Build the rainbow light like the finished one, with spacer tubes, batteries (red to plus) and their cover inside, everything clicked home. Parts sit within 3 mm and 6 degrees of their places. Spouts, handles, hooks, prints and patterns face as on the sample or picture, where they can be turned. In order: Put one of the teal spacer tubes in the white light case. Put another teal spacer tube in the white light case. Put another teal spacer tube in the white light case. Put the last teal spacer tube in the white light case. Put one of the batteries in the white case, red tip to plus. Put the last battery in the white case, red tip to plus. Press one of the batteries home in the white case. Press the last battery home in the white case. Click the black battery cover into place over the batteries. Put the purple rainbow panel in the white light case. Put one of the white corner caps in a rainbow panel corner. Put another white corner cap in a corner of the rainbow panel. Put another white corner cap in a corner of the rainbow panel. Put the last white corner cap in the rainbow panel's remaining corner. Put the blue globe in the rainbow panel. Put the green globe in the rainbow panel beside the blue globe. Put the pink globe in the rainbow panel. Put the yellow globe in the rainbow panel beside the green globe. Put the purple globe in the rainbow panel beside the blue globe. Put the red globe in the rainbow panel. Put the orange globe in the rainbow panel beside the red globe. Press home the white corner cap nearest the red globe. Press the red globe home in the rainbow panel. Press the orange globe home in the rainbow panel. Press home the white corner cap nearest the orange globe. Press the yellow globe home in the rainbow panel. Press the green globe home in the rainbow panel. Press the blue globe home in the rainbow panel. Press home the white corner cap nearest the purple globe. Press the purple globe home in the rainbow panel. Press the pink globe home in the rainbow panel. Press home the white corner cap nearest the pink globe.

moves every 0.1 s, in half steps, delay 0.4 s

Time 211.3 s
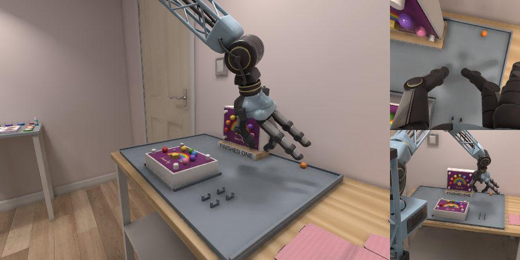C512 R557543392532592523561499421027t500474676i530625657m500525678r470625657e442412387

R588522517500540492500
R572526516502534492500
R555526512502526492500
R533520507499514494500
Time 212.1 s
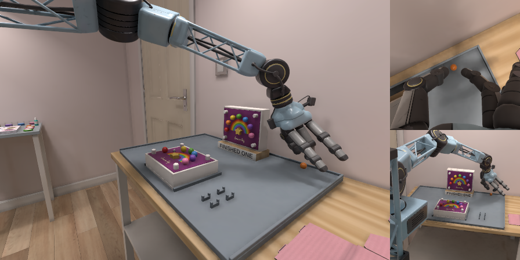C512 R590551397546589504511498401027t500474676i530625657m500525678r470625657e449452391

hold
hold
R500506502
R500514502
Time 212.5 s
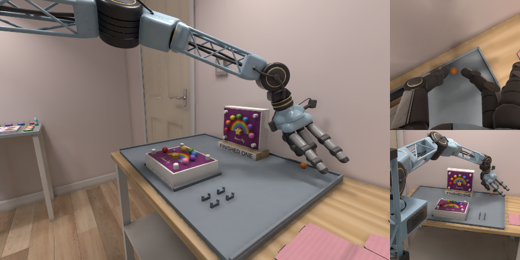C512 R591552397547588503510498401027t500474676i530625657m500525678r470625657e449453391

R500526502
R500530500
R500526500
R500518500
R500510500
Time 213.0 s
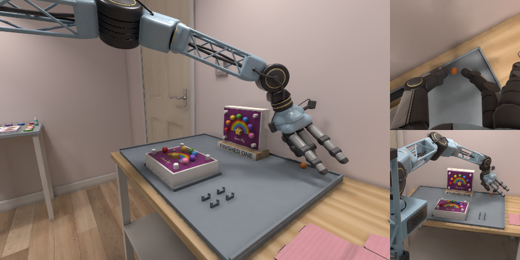C512 R591554397547588503510498401027t500474676i530625657m500525678r470625657e449455391

R500506500
hold
hold
hold
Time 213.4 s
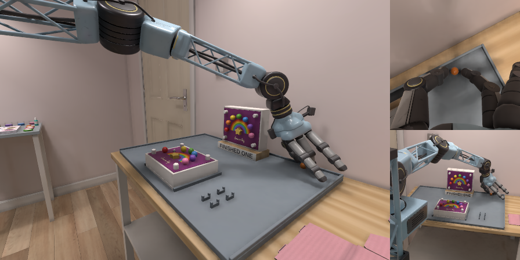C512 R591559397547588503510498401027t500474676i530625657m500525678r470625657e450458390

Rt500504500m500496500
Rt500505500m500494500
Rt500505500
Rt500505500m500494500
Rt500505500m500494500
Rt500505500m500494500
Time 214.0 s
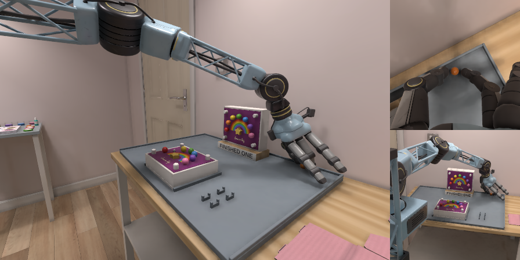C512 R591559397547588503510498401026t500475676i530625657m500524678r470625657e450458390

Rt500502499i500498501m500495498r500499501
Rt500502498i500496504m500495497r500496503
R500496498i500493506r500495505
R500488498i500492506r500494505
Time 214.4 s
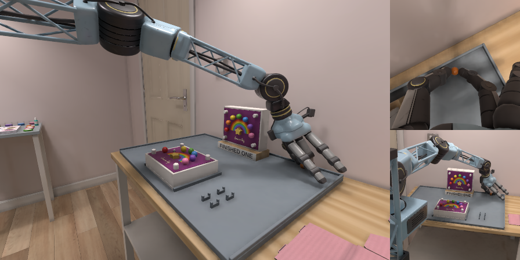C512 R591559397547588503510498401014t500480676i530625657m500517679r470625657e450458390

R492478498500496500500t500503499i500494504r500493506
R478470495500490500500i500495503m500496499e490448518
R463468492500480500500i500496503r500497502e486424519
R449472489500470500500r500501499e486406509
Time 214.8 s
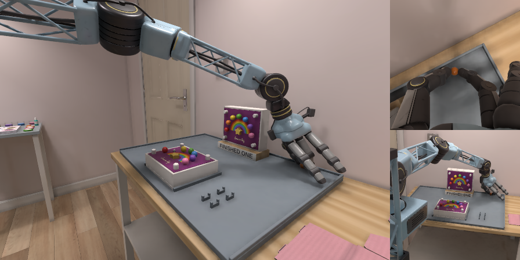C512 R591558397547588503510498401014t500480676i530618663m500517678r470620661e450458390

R439480489500464502500e489400494
R435480490500462502500e494398478
R432482491500460502500e497406469
R433484490500456502500e503408447
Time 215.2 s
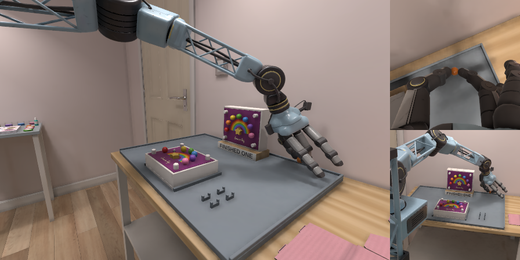C512 R586553396547588508520498402014t500480676i530612666m500517678r470613667e448448393

R426484490500452502500e510408424
R420482491502446502500e510414418
R414482492502440502500
R411482493499436504500
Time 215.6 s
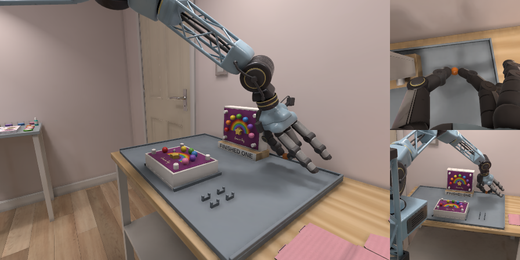C512 R572550395543588520546497411014t500480676i530611667m500517678r470613667e446428389

R411484495499434504500
R411484495501434504500
R413486497502434502500
R416488498502434502500
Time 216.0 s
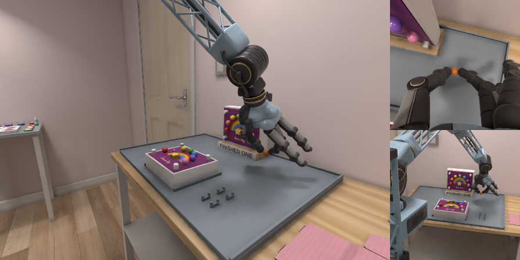C512 R553546394531588536579497439014t500480676i530611667m500517678r470613667e447407372

R420488503499434504500e499488487
R421490503499432504500e496494499
R423490506499432504500
R425492506500434502500
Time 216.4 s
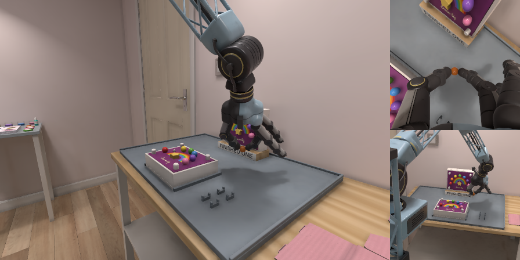C512 R534543394512588546598497481014t500480676i530611667m500517678r470613667e446399363

R428492509500434502500
R428494513499434504500
R432494514497434503500
R433496516498434502500e491504531
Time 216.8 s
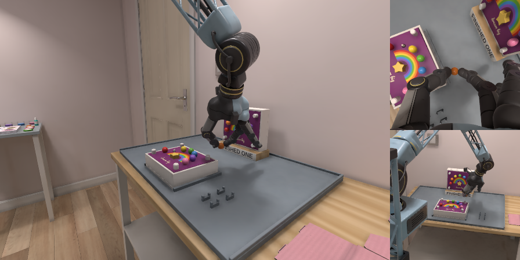C512 R518541396490588546596497527014t500480676i530611667m500517678r470613667e445397363

R437496519500434502500e490504537
R438498519500434502500
R442502522498434502500
R444504523498436502500
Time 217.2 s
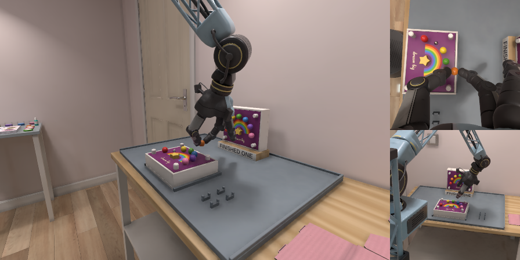C512 R503539399471588536574497567014t500480676i530611667m500517678r470613667e443396366

R450506524498442502500
R460510522498450502500
R470512518498460502500
R478516516498470500500
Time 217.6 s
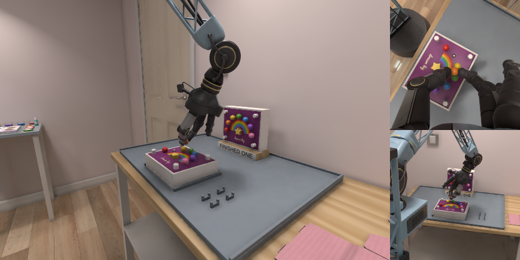C512 R490539403457588520537497593014t500480676i530611667m500517678r470613667e441396374

R485516511500480500500
R493514505500490500500
R498508502
R500504500
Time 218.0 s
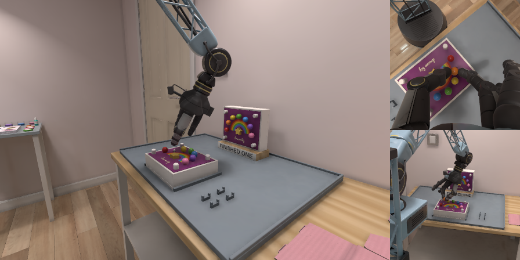C512 R483542407453588505508498600014t500480676i530611667m500517678r470613667e439398380

R500500500500500500500
hold
hold
R502504500
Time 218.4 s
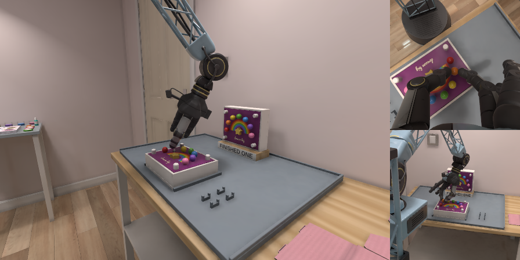C512 R482544407453588503503498600014t500480676i530611667m500517678r470613667e439399381

R504508501
R504514501e502514509
R502514500
R500512500
R500508498
R500506498
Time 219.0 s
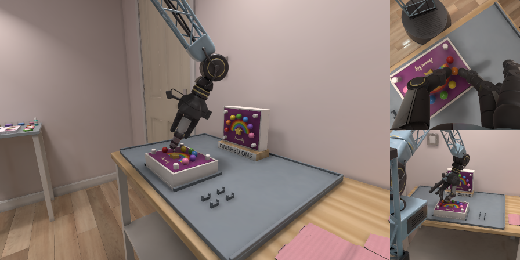C512 R483545407453588503503498600014t500480676i530611667m500517678r470613667e439401382

hold
hold
hold
Rt500501500m500498499r500502499
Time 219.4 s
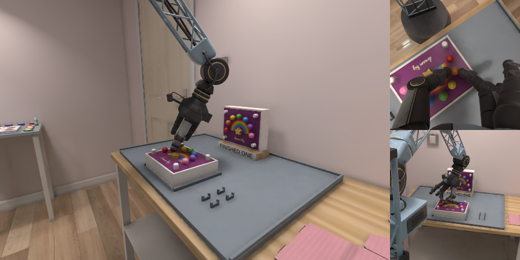C512 R483547407453588503503498600014t500480676i530611667m500517678r470613667e440402382

Rt500499500m500499500r500501500
Rm500501500
Rt500499500m500501500
Rt500499500m500501500
Rt500498500m500502500
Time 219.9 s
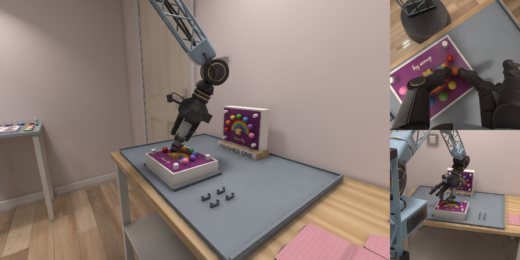C512 R483547407453588503503498600014t500480676i530611667m500517678r470614666e440402382

Rt500494500i500501499m500506500
Rt500494500i500507495m500506500r500506495
Rt500496500i500510493r500507495
R500500500t500499500i500510492r500509492
R500496500i500506495r500509493
R500486500t500501500i500503497
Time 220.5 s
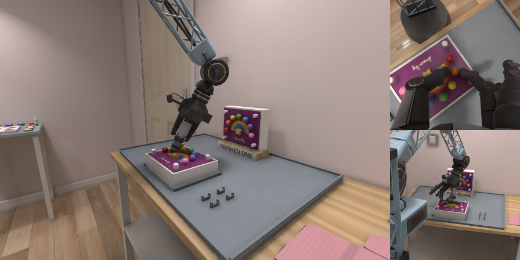C512 R483547407453588503503498600025t500474676i530613666m500523678r470613667e440403382

R500478500i500503497r500504497
R500472500i500505496m500499500
R500474500
R500480500
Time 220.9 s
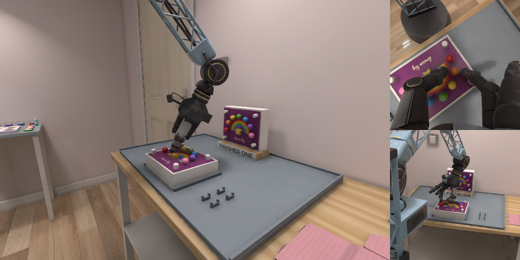C512 R483546407453588503503498600028t500473676i530620661m500525678r470623659e440402382

R500486500i500504496
Ri500503497
hold
hold
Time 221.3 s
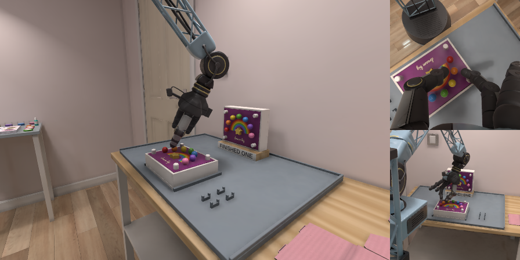C512 R483541407453588503503498600027t500474676i530622659m500524678r470625657e438398381

R494500499501500496500t500502500i500503498m500497500
R489498496500500492500t500505500m500494500
R477494493499500484500
R466492488501500476500t500505500m500494500
R452490484501500466500t500505500m500494500
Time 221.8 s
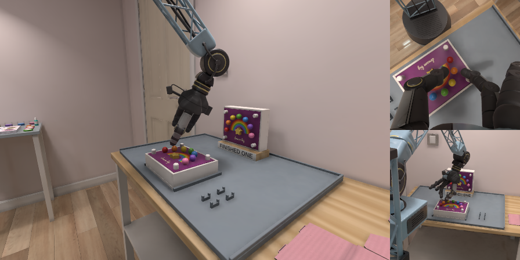C512 R483541407453588503503498600026t500474676i530622659m500524678r470625657e438397381

R443490479503500460500t500505500m500494500
R441494481501500459500t500505500m500494499
R447500480500500461500t500505500m500494499e431434506
R459508483500500469500t500505500m500494500e449458507
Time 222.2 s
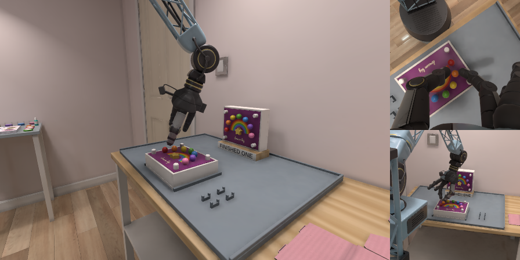C512 R479540406462593503503498600016t500478676i530624657m500518678r470625657e432390381

R470514489501500478500t500505500e471478504
R483516494501500488500t500505500
R494512499499500494500t500501500m500498499
Rt500502499i500497503m500495498r500498502
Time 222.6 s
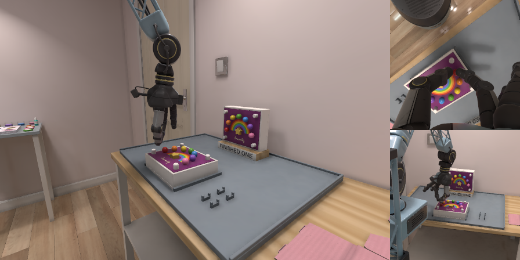C512 R467540402492600505503495600002t500485676i530625657m500510678r470625657e416371381

Rt500502499i500494505r500497503
Ri500493506r500496503
Ri500494504r500496503
Ri500496503r500497502
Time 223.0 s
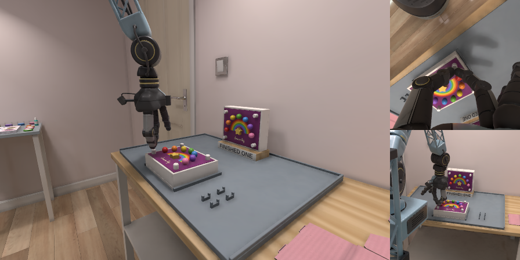C512 R465542401500600505502495600000t500487676i530625657m500508679r470625657e415371381

R498506500i500497502r500495504
R498520500
R498532500
R500536500i500499501r500498501
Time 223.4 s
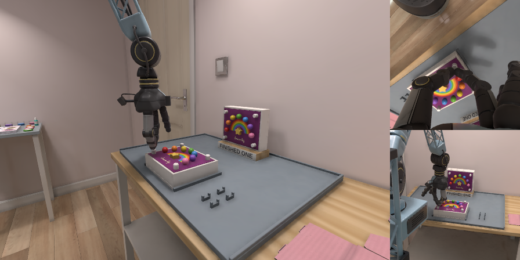C512 R465542401500600505502495600000t500487676i530617663m500507678r470619661e415371381

R498538498t500503499
R499540496
R499540496
R499540496
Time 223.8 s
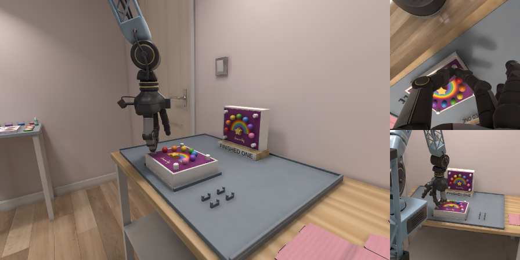C512 R465545401501600506502494600000t500487676i530615664m500506676r470615665e417373382

R499532496
R499516496
R499500496
R499486496
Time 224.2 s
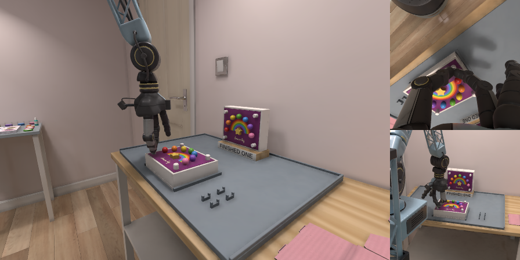C512 R465546401501600506502494600000t500487676i530614665m500506674r470614665e417373381

R506478499
R517476506
R530484513
R540494515
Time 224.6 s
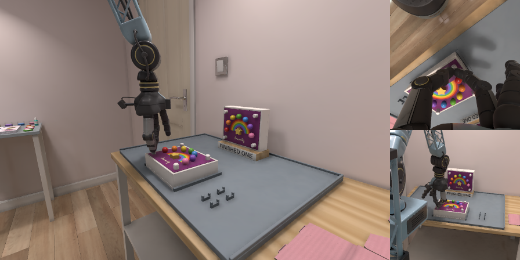C512 R465544401500600505502495600000t500486676i530614665m500506678r470614665e416372381

R540502513
R527508508
R513516505
R503522503e512516511
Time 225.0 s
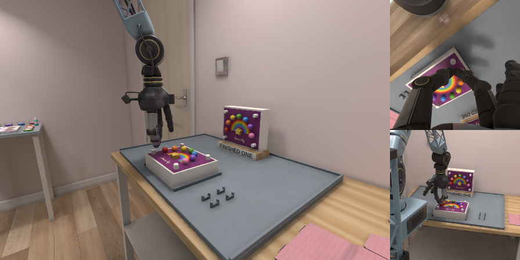C512 R470541403500600505502495600000t500486676i530614665m500506678r470614665e415372382

R500528500
R498532500m500496499
R499534496
R499534496
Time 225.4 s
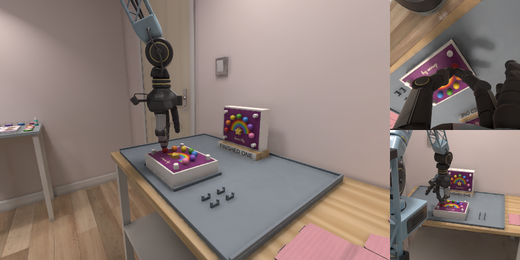C512 R474543404500600505502495600000t500486676i530614665m500506678r470614665e418374383

R498534498
R498534498
R498526498
R498512498
